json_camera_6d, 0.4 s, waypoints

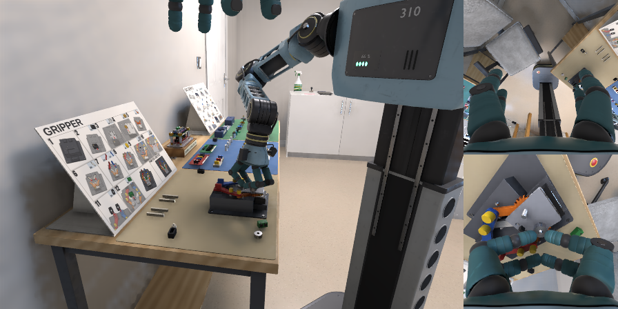R 44 102 740, -15 97 19, 68 25 -69, 9, tips 19 -13 109, 19 13 109, -19 7 105, -19 -6 105. L -17 -141 262, 0 94 33, -50 -29 82, 112, tips 19 66 131, 19 -66 131, -19 -66 131, -19 66 131. Base. Camera 401, 0 -94 -33
{"right": {"position": [0.044, 0.102, 0.740], "rotation": [0.720, -0.025, 0.694, 0.677, 0.247, -0.693], "gripper": 0.009, "thumb": [0.019, -0.013, 0.109], "index": [0.019, 0.013, 0.109], "middle": [-0.019, 0.007, 0.105], "ring": [-0.019, -0.006, 0.105]}, "left": {"position": [-0.017, -0.141, 0.262], "rotation": [-0.867, 0.168, -0.470, -0.499, -0.287, 0.818], "gripper": 0.112, "thumb": [0.019, 0.066, 0.131], "index": [0.019, -0.066, 0.131], "middle": [-0.019, -0.066, 0.131], "ring": [-0.019, 0.066, 0.131]}, "base": [0.000, 0.000, 0.000]}

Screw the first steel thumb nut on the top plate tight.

{"right": {"position": [0.040, 0.101, 0.746], "rotation": [0.904, 0.071, 0.421, 0.382, 0.306, -0.872], "gripper": 0.011, "thumb": [0.019, -0.014, 0.109], "index": [0.019, 0.015, 0.109], "middle": [-0.019, 0.009, 0.105], "ring": [-0.019, -0.008, 0.105]}, "left": {"position": [-0.017, -0.141, 0.262], "rotation": [-0.867, 0.167, -0.470, -0.499, -0.287, 0.818], "gripper": 0.112, "thumb": [0.019, 0.066, 0.131], "index": [0.019, -0.066, 0.131], "middle": [-0.019, -0.066, 0.131], "ring": [-0.019, 0.066, 0.131]}, "base": [0.000, 0.000, 0.000]}
